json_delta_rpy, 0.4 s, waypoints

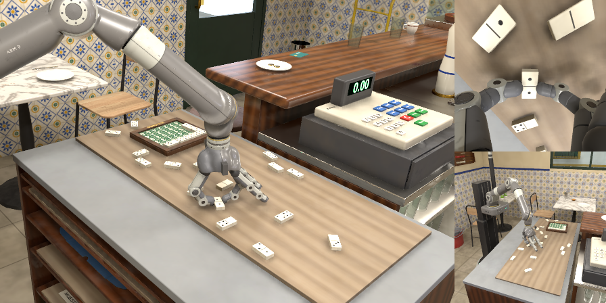R 701 -234 23, 7 -1 -100, 96 -25 7, 19, tips 0 -23 158, 30 125 157, 0 19 160, -30 122 160. Base. Camera 80 -1200 738, 49 75 -44, 85 -52 7

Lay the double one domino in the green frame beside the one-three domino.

{"arm": {"position": {"x": 2.2, "y": 6.8, "z": 15.9}, "rotation": {"roll": 0.0, "pitch": 0.0, "yaw": 0.5}, "grip": 0.02, "thumb": {"thumb_x": 0.0, "thumb_y": 2.5, "thumb_z": -2.1}, "index": {"index_x": 0.0, "index_y": -11.4, "index_z": 9.5}, "middle": {"middle_x": 0.0, "middle_y": -4.6, "middle_z": -2.5}, "ring": {"ring_x": 0.0, "ring_y": -9.2, "ring_z": 7.3}}, "base": {"forward": -0.1, "left": 0.0, "turn_left": 0.0}}
